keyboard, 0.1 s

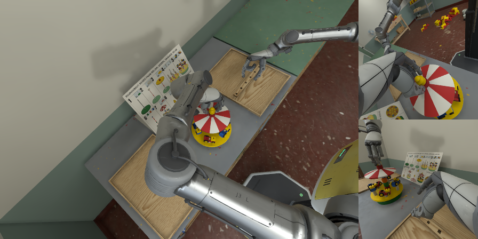R 263 838 651, -31 75 -58, -95 -17 27, 29, tips 13 20 134, 17 81 136, 7 47 80, -11 43 71. L 50 763 425, -1 100 -3, -93 -2 -37, 32, tips 15 -27 134, 26 -75 136, 7 -75 135, -11 -44 71. Base. Camera 1013, -11 89 45, 99 13 0

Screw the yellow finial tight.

R> x1 L> f1 k1 q11
